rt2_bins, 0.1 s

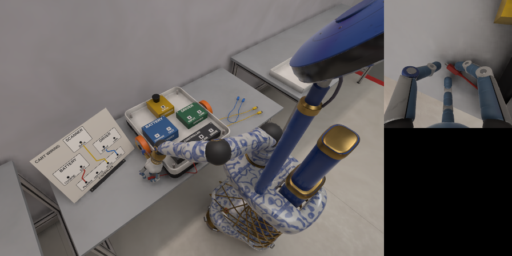R 381 495 772, 14 35 -93, -34 -86 -37, 33, tips 0 -24 147, 21 12 146, -21 12 147. Base. Camera -183 661 1824, 50 -41 -76, -63 -78 1

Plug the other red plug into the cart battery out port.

0 128 128 124 128 128 128 196 128 128 128 128 128 128 128 128 128 128 128 128
